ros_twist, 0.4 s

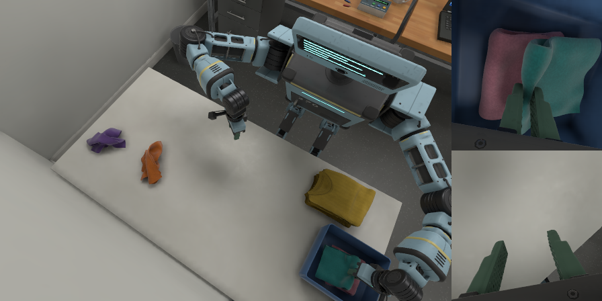R 383 -248 965, 0 1 -100, -63 -78 0, 50. L 605 396 876, -1 -24 -97, -1 -97 24, 11. Base. Camera 836 -9 1898, -35 -22 -91, -54 84 1

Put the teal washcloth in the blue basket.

right_twist: {linear: {x: 0.000, y: 0.000, z: 0.000}, angular: {x: 0.00, y: 0.00, z: 0.00}}
right_gripper: {position: 0.050}
left_twist: {linear: {x: -0.001, y: 0.039, z: -0.009}, angular: {x: 0.15, y: 0.01, z: 0.00}}
left_gripper: {position: 0.007}
cmd_vel: {linear: {x: 0.000, y: 0.000}, angular: {z: 0.000}}
